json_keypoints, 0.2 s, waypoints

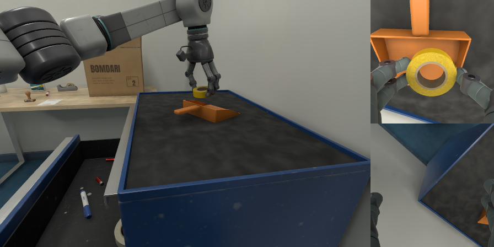R 526 -113 1261, 0 0 -100, 0 100 0, 126, tips 0 -75 146, 12 74 147, -12 74 147. L 787 226 1042, 17 -4 -99, 27 96 0, 53, tips 0 36 145, 12 -34 147, -12 -35 146. Camera 262 -63 1159, 77 52 -37, 56 -83 1
{"right": {"points": [526.4, -113.2, 1381.0, 526.1, -186.5, 1261.2, 526.3, -40.4, 1260.9], "thumb": [0.0, -74.9, 145.6], "index": [11.5, 73.6, 146.7], "middle": [-11.5, 73.6, 146.7]}, "left": {"points": [767.1, 230.8, 1159.9, 797.0, 260.8, 1041.8, 777.2, 190.4, 1041.6], "thumb": [0.0, 35.6, 145.3], "index": [11.5, -34.3, 146.5], "middle": [-11.5, -35.1, 146.5]}}

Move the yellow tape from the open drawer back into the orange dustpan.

{"right": {"points": [526.2, -113.2, 1381.1, 526.0, -186.4, 1261.2, 526.2, -40.3, 1261.0]}, "left": {"points": [777.2, 212.0, 1154.1, 805.7, 234.7, 1036.1, 791.3, 178.3, 1036.2], "thumb": [0.0, 18.8, 141.5], "index": [11.5, -21.7, 144.5], "middle": [-11.5, -21.5, 144.4]}}
